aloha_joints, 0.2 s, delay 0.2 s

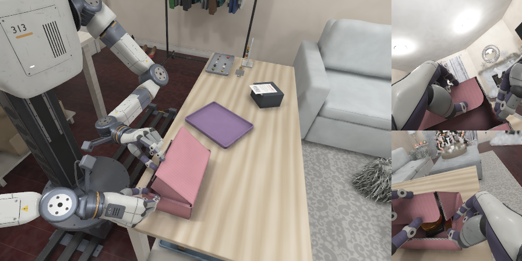R joints 64 58 -96 104 19 -9 118, 555 -127 82, 5 79 -61, 100 -4 2, 12, tips 16 28 124, 15 66 125, 6 44 75, -10 40 66, -21 39 59. L joints 40 17 -87 102 -61 -79 103, 538 -60 144, 88 -21 -42, -45 -8 -89, 23, tips 16 -21 125, 15 -74 126, 6 -43 74, -10 -40 66, -22 -39 59. Torso joints 626. Base. Camera 786 -385 638, -29 68 -68, 90 44 6
[0.698, 0.290, -1.521, 1.786, -1.066, -1.374, 1.802, 0.24, 0.016, -0.021, 0.125, 0.015, -0.074, 0.126, 0.006, -0.043, 0.074, -0.010, -0.040, 0.066, -0.022, -0.039, 0.059, 1.122, 1.007, -1.679, 1.816, 0.323, -0.161, 2.057, 0.12, 0.016, 0.028, 0.124, 0.015, 0.066, 0.125, 0.006, 0.044, 0.075, -0.010, 0.040, 0.066, -0.021, 0.039, 0.059, 0.626, 0.000, 0.000, 0.000]

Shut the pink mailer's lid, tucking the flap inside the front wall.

[0.705, 0.285, -1.537, 1.746, -1.077, -1.378, 1.840, 0.24, 0.015, -0.021, 0.125, 0.015, -0.072, 0.126, 0.006, -0.043, 0.074, -0.010, -0.040, 0.065, -0.021, -0.039, 0.060, 1.134, 0.995, -1.704, 1.800, 0.336, -0.154, 2.054, 0.14, 0.012, 0.027, 0.124, 0.014, 0.066, 0.126, 0.006, 0.044, 0.075, -0.010, 0.040, 0.065, -0.021, 0.039, 0.059, 0.625, 0.000, 0.000, 0.000]
